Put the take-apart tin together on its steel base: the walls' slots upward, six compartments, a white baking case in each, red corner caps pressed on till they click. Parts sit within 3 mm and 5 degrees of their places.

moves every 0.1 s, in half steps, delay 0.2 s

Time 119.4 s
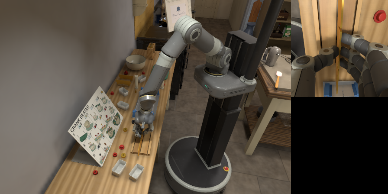C537 R501730466491600501402491515000t500488675i530509677m500509677r470509677e554574478

R503482601500502500500
R504496617
R505498619
R507500620500502500500
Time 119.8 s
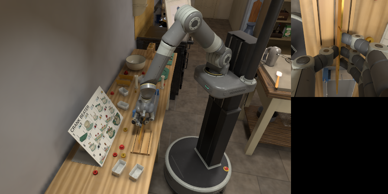C537 R502724486490600501402490516000t500488675i530509677m500509677r470509677e552567491

R507500620
R506500621
R506498621501502502500
R506498613
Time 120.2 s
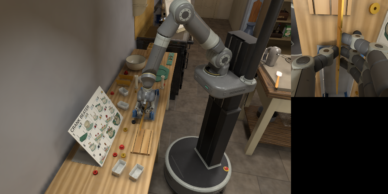C537 R504725513490600501402490516000t500488675i530509677m500509677r470509677e547564511

R505500600
R504500572502502499500
R504500545
R500500519
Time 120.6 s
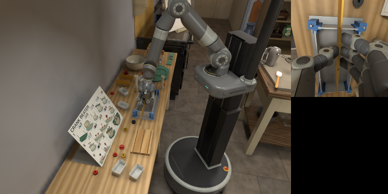C537 R505724534490599502402490518000t500488675i530509677m500509677r470509677e546563528

hold
R500498500
hold
R501498502
